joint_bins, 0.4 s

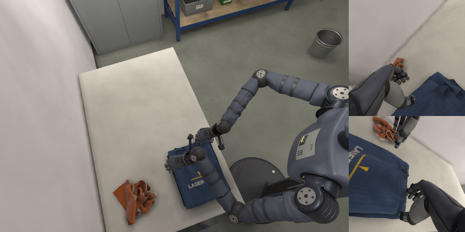R joints 74 13 -104 88 47 -58 65, 514 53 919, -14 -6 -99, 89 43 -15, 41, tips 16 19 125, 21 75 125, 4 75 125, -12 76 122, -28 78 109. L joints 31 23 -29 93 2 -90 57, 607 253 959, 1 1 -100, -83 -55 -1, 44, tips 15 -17 124, 21 -76 126, 4 -76 125, -13 -77 122, -28 -79 109. Torso joints 819. Base. Camera 457 469 2113, 23 -37 -90, -89 -46 -4

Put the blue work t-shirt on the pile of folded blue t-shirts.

126 137 117 148 99 143 115 109 127 128 128 128 128 128 128 127 128 128 128 128 128 127 128 139 105 122 89 107 133 152 97 128 124 128 128 132 128 128 130 128 128 129 128 128 129 128 128 128 128 128
